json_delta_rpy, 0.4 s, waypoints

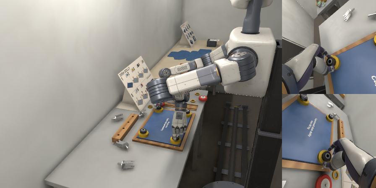R 537 -131 57, 0 -1 -100, 26 97 -1, 28, tips 15 17 124, 15 77 125, 7 43 74, -10 40 66, -22 40 59. L 344 156 56, 0 1 -100, 14 -99 -1, 19, tips 16 -24 124, 16 -71 126, 6 -45 63, -10 -42 56, -22 -42 51. Base. Camera 88 1218 847, 35 -83 -44, -93 -37 -4

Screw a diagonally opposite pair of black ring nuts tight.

{"right": {"position": {"x": 0.1, "y": 1.5, "z": 0.6}, "rotation": {"roll": 0.4, "pitch": -0.4, "yaw": 51.7}, "thumb": {"thumb_x": 0.1, "thumb_y": -0.2, "thumb_z": 0.0}, "index": {"index_x": 0.0, "index_y": 0.1, "index_z": 0.0}, "middle": {"middle_x": 0.0, "middle_y": 0.0, "middle_z": 0.1}, "ring": {"ring_x": 0.0, "ring_y": 0.0, "ring_z": 0.2}, "little": {"little_x": 0.2, "little_y": 0.1, "little_z": 0.0}}, "left": {"position": {"x": 0.0, "y": -0.1, "z": 1.0}, "grip": 0.04, "thumb": {"thumb_x": 1.2, "thumb_y": -16.9, "thumb_z": -4.2}, "index": {"index_x": 1.8, "index_y": 16.2, "index_z": -4.3}, "middle": {"middle_x": 0.0, "middle_y": -0.1, "middle_z": 0.0}, "ring": {"ring_x": -0.1, "ring_y": -0.2, "ring_z": -0.1}, "little": {"little_x": 0.3, "little_y": 0.0, "little_z": -0.1}}}
